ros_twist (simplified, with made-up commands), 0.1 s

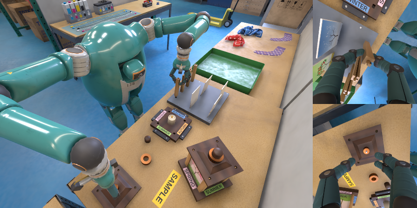R 447 -442 87, 1 1 -100, -96 27 -1, 45, tips 0 -32 145, 12 31 147, -12 30 146. L 348 144 122, 0 0 -100, -92 -40 0, 21, tips 0 19 145, 12 -8 146, -12 -29 147. Base. Camera 658 -465 647, -42 54 -73, 78 62 1

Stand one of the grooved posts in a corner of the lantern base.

right_twist: {linear: {x: 0.000, y: 0.000, z: 0.000}, angular: {x: 0.00, y: 0.00, z: 0.00}}
right_gripper: {position: 0.045}
right_thumb: {thumb_x: 0.000, thumb_y: 0.000, thumb_z: 0.000}
right_index: {index_x: 0.000, index_y: 0.000, index_z: 0.000}
right_middle: {middle_x: 0.000, middle_y: 0.000, middle_z: 0.000}
left_twist: {linear: {x: 0.102, y: -0.068, z: 0.166}, angular: {x: 0.00, y: 0.00, z: 0.00}}
left_gripper: {position: 0.006}
left_thumb: {thumb_x: 0.000, thumb_y: 0.000, thumb_z: 0.000}
left_index: {index_x: 0.000, index_y: 0.000, index_z: 0.000}
left_middle: {middle_x: 0.000, middle_y: 0.000, middle_z: 0.000}
cmd_vel: {linear: {x: 0.000, y: 0.000}, angular: {z: 0.00}}
